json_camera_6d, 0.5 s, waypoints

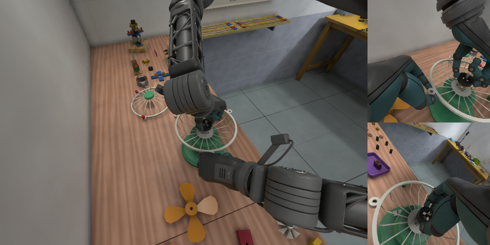R 69 2 526, 1 64 77, 66 -58 47, 32, tips 15 23 124, 24 70 125, 6 71 125, -10 42 56. L 77 90 464, 7 1 100, 100 6 -7, 4, tips 15 -34 124, 16 -61 125, 7 -45 64, -10 -42 56. Base. Camera 560, -1 -64 -76
{"right": {"position": [0.069, 0.002, 0.526], "rotation": [-0.747, -0.503, 0.435, 0.665, -0.579, 0.472], "gripper": 0.032, "thumb": [0.015, 0.023, 0.124], "index": [0.024, 0.070, 0.125], "middle": [0.006, 0.071, 0.125], "ring": [-0.010, 0.042, 0.056]}, "left": {"position": [0.077, 0.090, 0.464], "rotation": [0.057, -0.998, 0.002, 0.996, 0.057, -0.072], "gripper": 0.004, "thumb": [0.015, -0.034, 0.124], "index": [0.016, -0.061, 0.125], "middle": [0.007, -0.045, 0.064], "ring": [-0.010, -0.042, 0.056]}, "base": [0.000, 0.000, 0.000]}

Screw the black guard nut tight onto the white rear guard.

{"right": {"position": [0.069, 0.016, 0.543], "rotation": [-0.746, -0.504, 0.435, 0.666, -0.577, 0.472], "gripper": 0.018, "thumb": [0.016, 0.040, 0.120], "index": [0.023, 0.061, 0.123], "middle": [0.006, 0.062, 0.122], "ring": [-0.010, 0.042, 0.055]}, "left": {"position": [0.077, 0.090, 0.465], "rotation": [0.057, -0.998, 0.002, 0.996, 0.056, -0.073], "gripper": 0.000, "thumb": [0.015, -0.041, 0.122], "index": [0.016, -0.055, 0.123], "middle": [0.007, -0.045, 0.064], "ring": [-0.010, -0.042, 0.056]}, "base": [0.000, 0.000, 0.000]}
